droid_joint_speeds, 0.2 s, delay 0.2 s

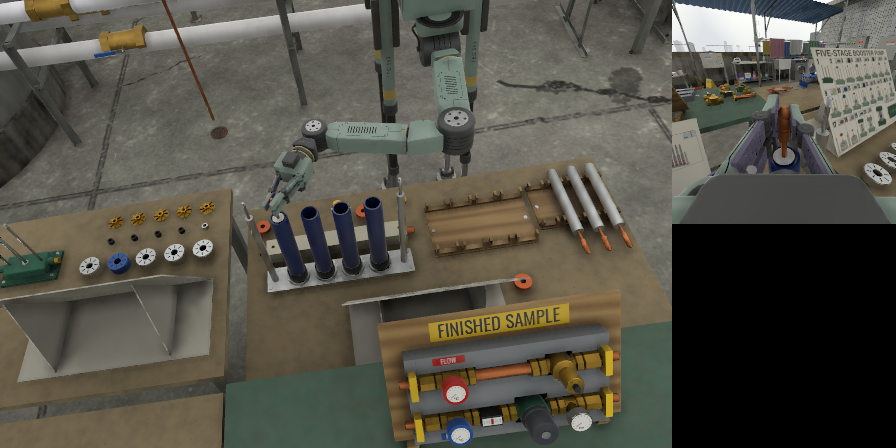R joints 0 90 90 107 0 -76 -89, 730 -513 1035, 87 -50 0, -50 -87 0, 12. Torso joints 618. Base. Camera 1564 -307 2007, -61 -5 -79, 10 99 -13

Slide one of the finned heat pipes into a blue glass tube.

[0.00, -0.01, 0.01, 0.00, 0.02, -0.01, -0.01, 1.00, 0.001, 0.000, 0.000, 0.00]
